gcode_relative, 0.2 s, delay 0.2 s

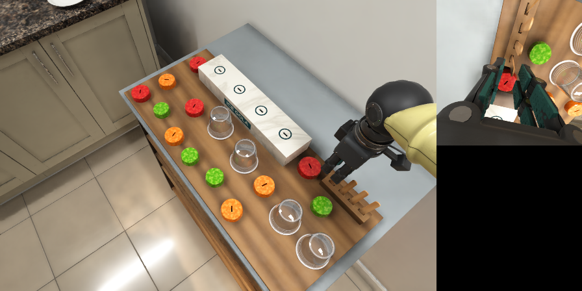R 708 -324 986, 3 5 -100, -87 48 0, 26. Camera 360 -203 1566, 44 23 -87, 41 -91 -3

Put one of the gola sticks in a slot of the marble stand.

G91 G1 X0.0 Y0.0 Z0.0 A-0.1 B0.2 C0.0 S1.7
